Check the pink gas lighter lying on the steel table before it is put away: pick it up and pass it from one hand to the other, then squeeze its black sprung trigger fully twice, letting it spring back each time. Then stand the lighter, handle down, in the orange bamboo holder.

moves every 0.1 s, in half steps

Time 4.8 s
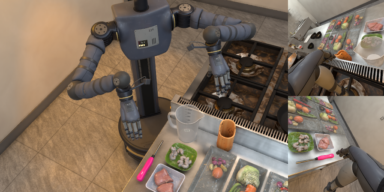C547 R470767451500600500525500403096t515488623i521606624m504606625r487607622l472604602e399758502 L560749491500600500475500597096t515512623i521394624m504394625r487393622l472396602e610734564

Rt500501500i500499500m500499500r500499500 Lt500499500i500501500m500501500r500501500
R499502497500498500500t500509501i500491501m500491500r500491500l500493504 L500496500499500502500t500491501i500509501m500509500r500509500l500507504
R501508491499494497500t500512501i500487501m500488500r500488500l500491505 L501492498499500506500t500488501i500513501m500512500r500512500l500509505
R501516482499486495500t500515501i500487501m500488500r500488500l501491504 L501484498495500513500t500485501i500513501m500512500r500512500l501509504
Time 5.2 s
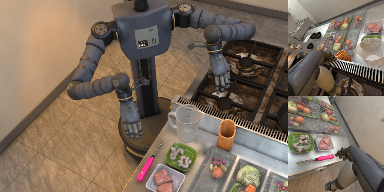C547 R471768450501600500528499404081t515498624i521594625m504596625r488596622l472597606e398758502 L560748491497600499475500597082t515502624i521406625m504404625r488404622l472403606e610734565

R500526472498478492500t500513500i500488500m500488500r500488500l501490504 L502476497491500518500t500487500i500512500m500512500r500512500l501510504
R500534465498472492500t500512500i500489500m500488500r500488500l500492502 L503470495490500524500t500488500i500511500m500512500r500512500l500508502
R502538462496468491500t500513500i500490500m500488500r500488500l500487501 L504466493490500529500t500487500i500510500m500512500r500512500l500513501
R505540461494466490500t500501500i500495500r500493500l500492500 L504464493489500531500t500488500i500511500m500512500r500512500l500512500
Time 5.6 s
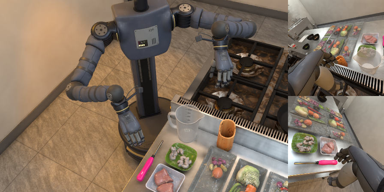C547 R471775442508600499548495413051t515514625i521580626m504581625r488581622l473582609e396761505 L560741490478597492475502597051t515485625i521420626m504419625r488419622l473418609e612735569

R505542461493466489500t500509499i500496499m500499499r500495500l500495500 L504462493489500531500t500490500i500512500m500512500r500512500l500512500
R504542463490466489500t500502500i500496500m500496500r500496500l500497500 L503464495489500531500t500491500i500512500m500512500r500512500l500511500
R505542464488468488500t500503500m500496500l500497500 L503464495487498530500t500492500i500506500m500505500r500505500l500505500
R506540466488468488500t500506499i500495500m500497500r500498500 L504466493487498530500t500497500i500504500m500505500r500504500l500504500
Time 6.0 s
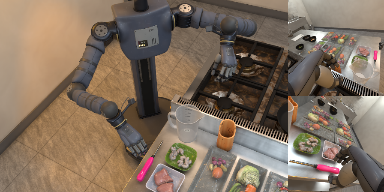C547 R473784434517598495568485428044t515517624i521576626m504577625r488577622l473578609e395766507 L560733488457589483473505596028t515474625i521432626m504431625r488431622l472429609e614737574

R507540469486468489500t501521496i500489498m500495499 L504466493489500531500t500501500m500501500
R508538472483472490500t500505500i500497500m500498500 L501468494490500529500t500495499i500504499m500503499r500502500
R507538476485474491500t500493501i500504500m500500501 L501470494490500524500t500499500i500501500m500501500
R506530482487480490500i500506501 L502476497492500521500t500499500i500499500
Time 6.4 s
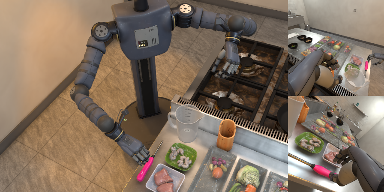C547 R475793428526596489579473446037t515522624i521573625m504575625r488576622l473578609e398770508 L560726486440577477472507596023t515473624i521435625m504434625r488433622l472431609e615739577

R504518489491486492500m500501500 L502484497494500515500
R503510495 L501490498
R501504498498498499500 L500496500499500502500
R500500500
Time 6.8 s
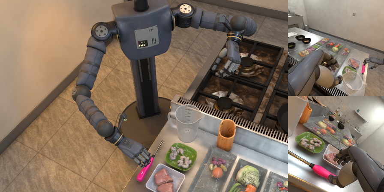C547 R475795426529595487581469450042t515518624i521575626m504576625r488576622l473578609e400771508 L560724486437573475472508596024t515473624i521433625m504434625r488433622l472431609e615740578

hold
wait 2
R500508500
R501518498
R505534496
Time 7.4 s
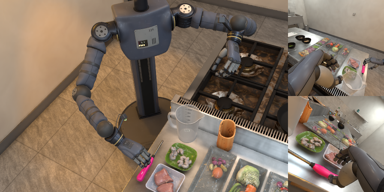C547 R475796426529595487581469450042t515518624i521575626m504576625r488576622l473578609e400772508 L560724486437573475472508596024t515473624i521433625m504434625r488433622l472431609e615740578

R507544492
R509550493
R509548496
R507538497
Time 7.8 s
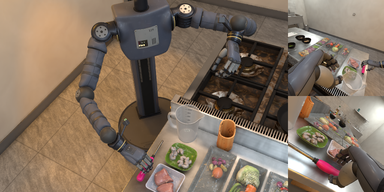C547 R477806425529595487581469450042t515518624i521575626m504576625r488576622l473578609e404776509 L560724486437573475472508596024t515473624i521433625m504434625r488433622l472431609e615740578

R505528499
R505518499
R503512499
hold
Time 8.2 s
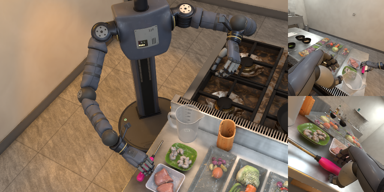C547 R478810424529595487581468450041t515519624i521575626m504576625r488576622l473578609e406777509 L560724486437573475472508596024t515473624i521433625m504434625r488433622l472431609e615740578

L499502497
Rt500503501i500495500m500496500r500496500l500495500
Rt500504501m500495500r500495500
Rt499504500i500494500m500495500r500495500l500495500
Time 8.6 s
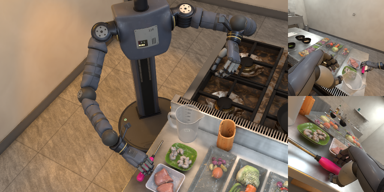C547 R478810424529595487581469450035t516522624i521571626m504572625r488573622l472574609e406777509 L560724486437573475472508596024t515473624i521433625m504434625r488433622l472431609e615740578

Rt499504500i500494500m500495500r500495500l500495500
Rt499504500i500494500m500495500r500495500l500495500
Ri500494500m500495500r500495500l500495500
R500506500t499500500i500494500m500495500r500495500l500495500
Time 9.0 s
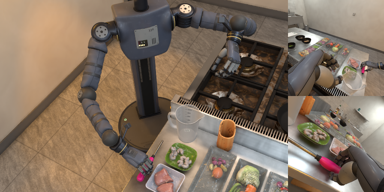C547 R478810424529595487581469450025t515526624i521565626m504567625r488567622l472569609e406777509 L560724486437573475472508596024t515473624i521433625m504434625r488433622l472431609e615740578

Rt500498500i500499499m500495500r500495500l500495500
Ri500500499m500495500r500494500l500495500
Rt500506499i500494498m500499499r500499500l500494500
Rt501517496i500488497m500498498r500498499 L500500500
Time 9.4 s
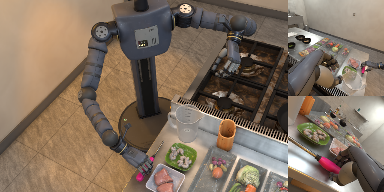C547 R478810424529595487581468450023t515525624i521564625m504562626r487563622l472561609e406777509 L560724486437573475472508596024t515473624i521433625m504434625r488433622l472431609e615740578

Rt502527491i499485495m500495497r500496498
Rt502529490i499484495m500494498
Ri499483495
Rt502527491
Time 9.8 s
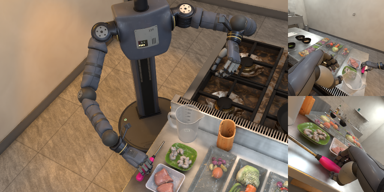C547 R478810424529595487581469450020t516527624i521563626m504563625r487563622l472559609e406777509 L560724486437573475472508596024t515473624i521433625m504434625r488433622l472431609e615740578

hold
Ri499482494
R500504500
R499494502 L499498497501500503500
R496480502 L499494497499500506500
R499458506505500496500 L497488498495498509500
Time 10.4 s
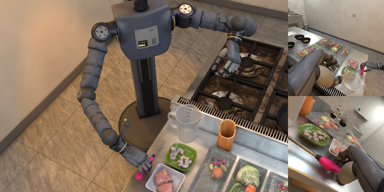C547 R478808425529595488581469450020t516527624i521563626m504562625r487562622l472559609e405776509 L560723485434571475471507596024t515473624i521433625m504434625r488433622l472431609e615740578

R506440510511502490500 L496482500493498512500
R520430517518504485500e497478486 L497480498492498516500
R534430518525504482500 L498480496494498518500
R542434520529504478500 L497480493492498516500
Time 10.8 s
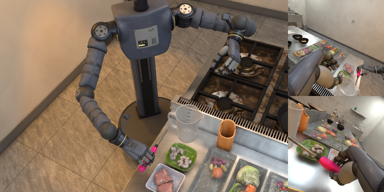C547 R483793429540592501576468443020t516527624i521563626m504562625r487562622l472559609e404772507 L559718485427562470469509595024t515473624i521433625m504434625r488433622l472431609e615741579

R544434524530504476500 L496478495491496518500e502502508
R545434529530504476500 L493478496491496518500e502502508
R546434532530504476500t501527490i499482493 L495478497491498518500e502504508
R548436533532504477500 L493478496492498516500e498506499
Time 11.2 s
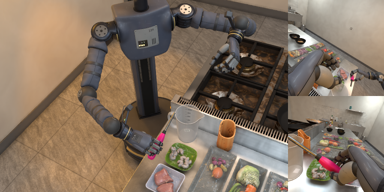C547 R494779436556581519568469433020t516527624i521563626m504562625r487562622l472559609e408771505 L557713483420550465466510593024t515473624i521433625m504434625r488433622l472431609e616742581

R549438534532504477500 L494478494492496516500e498508499
R549438534530504476500 L494478494491496518500e499510502
R549440539530504476500 L494478494491498518500e498508499
R550438541530504476500 L494476494492498516500
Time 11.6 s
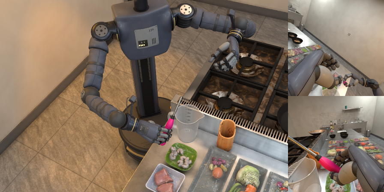C547 R505765444569564534561474425020t515527624i521563626m504562625r487562622l472559609e412771504 L556708482416537461462511592024t515473624i521433625m504434625r488433622l472431609e615744580

R552440542530504476500 L494476494492496516500
R554440542530502476500 L494478494491496518500
R553440543530502476500 L494478494491498518500
R555440545530502476500 L492478493492498516500
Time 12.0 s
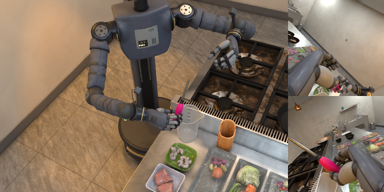C547 R517751454579541545555482419020t515527624i521563626m504562625r487562622l472559609e417773504 L555702480413523457459511590024t515473624i521433625m504434625r488433622l472431609e615745580

R554442546532502475500 L492476493492496516500
R554440546530502474500 L492476493491496518500
R554440546529502475500e528510503 L492476493491496518500
R553442543528502477500 L492478493492496516500
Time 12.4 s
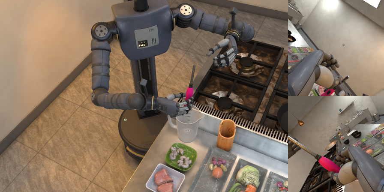C547 R530737464585515550551491415020t515527624i521563626m504562625r487562622l472559609e424775505 L553697479412509454455511588024t515473624i521433625m504434625r488433622l472431609e614747577

R546448539527502479500 L491480495494498515500
R535460530519502484500 L495484497494498510500
R523474521512502488500 L497490498496498507500
R511488509506500494500t500527490
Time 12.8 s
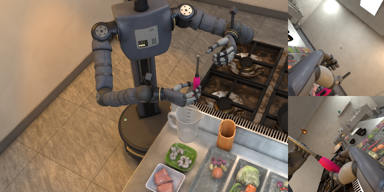C547 R537729470587499550550496413020t515527624i521563626m504562625r487562622l472559609e429777506 L552694478412501452453510587024t515473624i521433625m504434625r488433622l472431609e613749575

L498498499
hold
hold
L490500497
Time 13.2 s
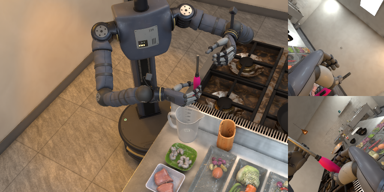C547 R537728469587499550550496413020t515527624i521562626m504562625r487563622l472559609e430777506 L552694478412501452453510587024t515473624i521433625m504434625r488433622l472431609e612749575

L477500491
L461502484497498501500
L451502477
L452500478498498499500
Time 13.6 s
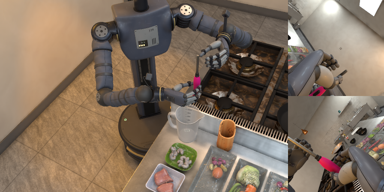C547 R537729469587499550550496413020t515527624i521562626m504562625r487563622l472559609e430777506 L543694474413500452452512587024t515473624i521433625m504434625r488433622l472431609e609751568

L462498482e483500466
R499498502 L477502488
L487500495
hold
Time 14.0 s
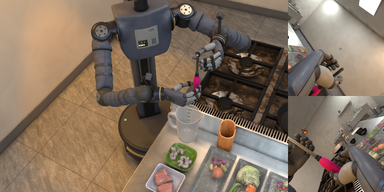C547 R537728469587499550550496413020t515527624i521562626m504562625r487563622l472559609e430777506 L538694471413501451451512587024t515473624i521433625m504434625r488433622l472431609e606751563

hold
hold
Lt500495500i500505500m500505500r500505500l500505500
hold
Lt500495500i500506500m500505500r500505500l500505500
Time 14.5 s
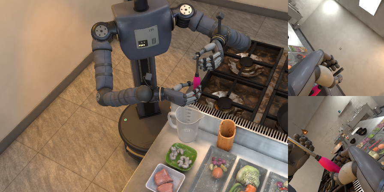C547 R537728469587499550550496413020t515527624i521562626m504562625r487563622l472559609e430777506 L538694471413501451451512587020t515471624i521436626m504436626r488436622l472434609e606751563

Lt500496500i500506500m500505500r500505500l500505500
Lt500496500i500506500m500505500r500505500l500505500
Lt500496500i500506500m500506500r500505500l500505500
Ri499481493r501497499 Lt499500500i500506500m500506500r500505500l500506500
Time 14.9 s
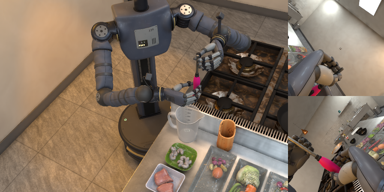C547 R537728469587499550550496413020t515527624i521562626m504562625r487563622l472559609e430777506 L538694471413501451451512587008t515466625i521443626m504443626r488443622l472441609e606751563

Li500501500m500506500r500505500l500506500
Lt500495498i500504498m500500499r500507500l501507500
Lt501488497i500504498m500499499
Lt501485496i499506498m500500499
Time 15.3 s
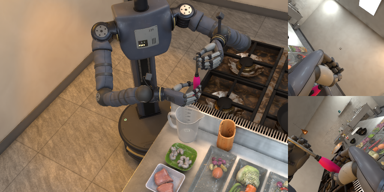C547 R537728469587499550550496413020t515527624i522562626m504562625r488563622l472559609e430777506 L538694471413501451451512587006t515467625i521445626m504445625r487449622l473449610e606751563

Li499506498m500502499r500503499
Lt501488496m500503498r501504498
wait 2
Lt500494499i500503499m500501500r500502499
Lt500499500i500499500m500500501r499500500
Rt502527490i498481492m501495498 Lt500501500i500498500m500498500r500498500l500498500
Lt500502500i500497500m500497500r500497500l500497500
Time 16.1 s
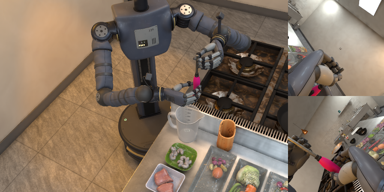C547 R537728469587499550550496413020t515527624i520562626m504562625r488563622l472559609e430777506 L538694471413501451451512587008t515467625i521443626m504445625r487447623l473448609e606751563

Lt500503500i500496500m500495500r500496500l500495500
Lt500505500i500493500m500493500r500493499l500492500
Lt500502500r501493499l500489500
Li500497500r501492500
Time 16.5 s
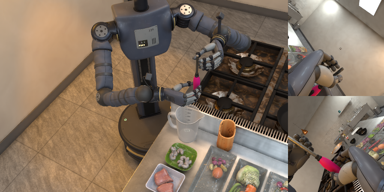C547 R537728469587499550550496413020t515527624i520562625m504562625r488563622l472559609e430777506 L538694471413501451451512587019t515471625i521436626m504438625r488440622l473438609e606751563

Lr500495500l500494500
Lt500499499
hold
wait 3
L497500498
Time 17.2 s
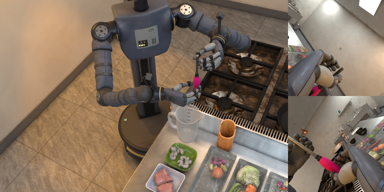C547 R537728469587499550550496413020t515527624i520562625m504562625r488563622l472559609e430777506 L538694471413501451451512587018t515470624i521436626m504437625r487436622l473434609e606751563

L494500499
L494500499501500498500
L496500500
hold
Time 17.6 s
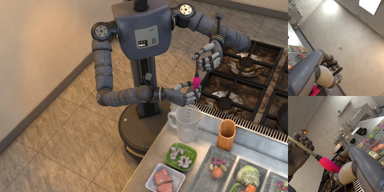C547 R537728469587499550550496413020t515527624i520562625m504562625r488563622l472559609e430777506 L537694471413502451452512587018t515470624i521436626m504437625r487436622l473434609e606751562

hold
Rt503527491m500496499 Lt500497500i500506499m500504500r500504500l500504500
Lt500496500i500507499m500505500r500505500l500505500
Lm500505500r500505500l500505500
Lt500497500i500504500m500505500r500505500l500505500
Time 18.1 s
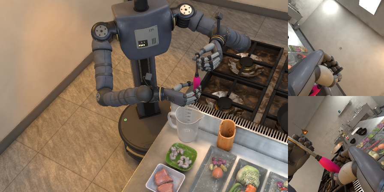C547 R537728469587499550550496413020t515527624i520562625m504562625r488563622l472559609e430777506 L537694471413502451452512587009t515466624i521442625m504442625r487441622l473439609e606751562

Lt500497500i500504500m500505500r500505500l500505500
Lt500497500i500499500m500505500r500505500l500505500
Lt499500500i500501500m500503500r500506500l500506500
Lt500496499i500503499m500501499
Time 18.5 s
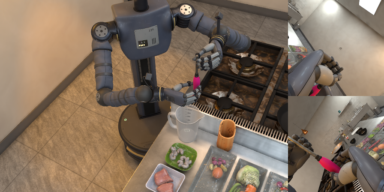C547 R537728469587499550550496413020t514527624i520562625m504562625r488563622l472559609e430777506 L537694471413502451452512587007t515466625i521443626m504446626r487447622l472445610e606751562

Lt501491497i500506498m500502498r501502499
Lt501488496i500506498r501502499
hold
Lm501503499r500502499l500501500
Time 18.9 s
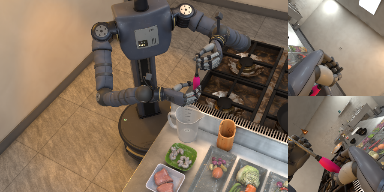C547 R537728469587499550550496413020t514527624i520562625m504562625r488563621l472559609e430777506 L537694471413502451452512587005t515465624i521445625m504446625r487447622l472448609e606751562

Li499506498
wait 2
Rt501514496i501490497m500498499r500499500
Rt501500500i500499500m500499500r500499500
Rt500499500i500501500m500502500r500502500l500502500
Rt500498500i499503500m500503500r500503500l500503500
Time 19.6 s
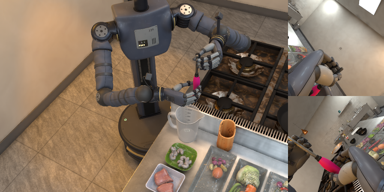C547 R537728469587499550550496413024t515524624i520563626m504563625r488563622l472559609e430777506 L537694471413502451452512587005t515465624i521445625m504446625r487447622l472449609e606751562

Rt500498500i499504500m500505500r500505500l500505500
Rt500494500i500509500m500509500r500509500l499511500
Rt500491500i501512500m500512500r500510500l498517500
Rt500493500r500509500l500513500
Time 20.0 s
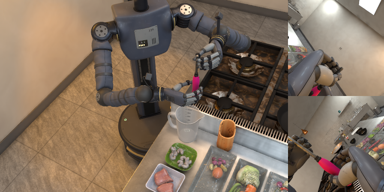C547 R537728469587499550550496413043t514517624i520574626m504575625r488574622l471575609e430777506 L537694471413502451452512587004t516465624i521445625m504446625r487448622l472449609e606751562

Rt500498500l501508500
hold
hold
Ri501500500
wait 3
R499500502500504500500 L499500502500496500500
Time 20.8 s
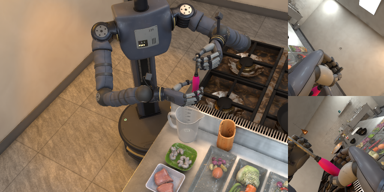C547 R537728469587499550550496413046t514516624i521577626m504577625r488577622l472580609e430777506 L537694471413502451452512587004t516465624i521445625m504446625r487448622l472449609e606751562

R499498502500510500500 L499500502500490500500
R497496505502518501500 L496500502500482500500
R496492507502524501500 L495500504500472500500
R495490509502528501500 L496498507498466499500
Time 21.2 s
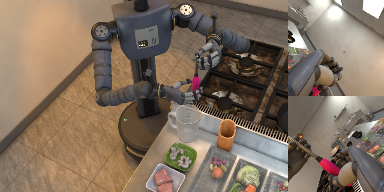C547 R537728470592499539539497408046t514516624i521577626m504577625r488577622l472580609e427778507 L537694471420502440441512580004t516465624i521445625m504446625r487448622l472449609e603753559

R497490510502530501500t501505500i500495500m500496500r500496500l501496500 L496498507498464499500
R497490510502530501500i500497500m500499500r500495500l501495500e517520515 L496498507498464499500
R498490508502532501500t501514498i499493499m500496499e516514512 L495498504500464500500
R498490508502532501500t500502500i500498500m500499500e520510510 L495498504500464500500
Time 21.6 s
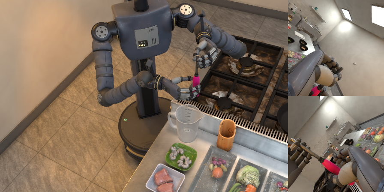C547 R536726471598500517517498402036t515523624i521573625m504575625r488573622l473575609e430782510 L537694472439502421422513561004t516465624i521445625m504446625r487448622l472449609e597753551

R495490509502532501500t501510498i500493499m500496499e524508507 L492500505498464499500
R496488507502530501500t500495501i500501501m500499501e524502503 L494500506498466499500
R499490506502526501500t500494501e519496500 L496500502500470500500
R500492504500520500500t499492501i500504500e512492496 L496500502500478500500
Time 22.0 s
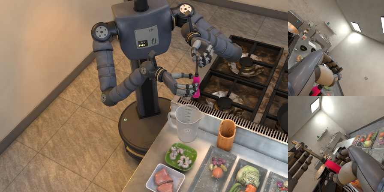C547 R535723472600500495495500400034t515523624i521571626m504573626r488573622l473575609e435783511 L537694472461501408409514539004t516465624i521445625m504446625r487448622l472449609e590751543

R500496504500514500500t500498500e505494496 L497500501500486500500
R499498502i500501500 L500500500500492500500
hold
Rt500501500
